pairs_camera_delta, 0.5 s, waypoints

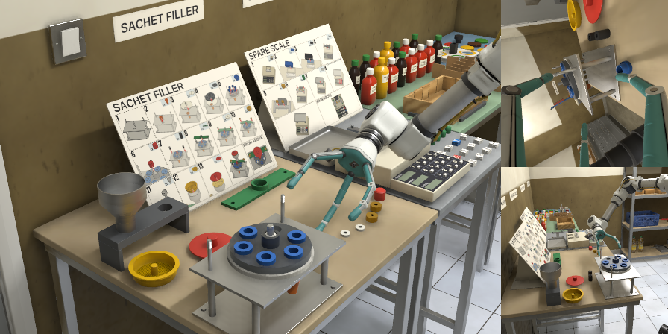R 139 89 1299, -55 65 -53, 72 69 10, 142, tips 0 -78 200, 67 39 200, -67 39 200. Base. Camera 776, -1 -90 -44

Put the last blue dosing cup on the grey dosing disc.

position x=+3 y=+8 z=+22 rotation rx=+7.6 ry=-13.2 rz=+4.0 grip=-43 thumb thumb_x=+0 thumb_y=+22 thumb_z=+0 index index_x=-20 index_y=-12 index_z=+0 middle middle_x=+20 middle_y=-11 middle_z=+0 | base forward=+0 left=+0 turn_left=+0.0
